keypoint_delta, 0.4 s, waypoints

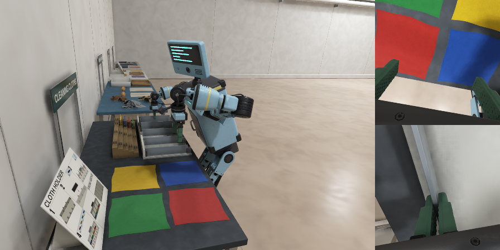R -292 700 2109, 0 100 0, 25 0 -97, 5. L -34 432 1042, 0 100 0, -24 0 97, 110. Base. Camera 743, 1 34 94, 100 -4 0

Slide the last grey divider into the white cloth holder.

R500500500496500513503500488 L500499500 B500500500
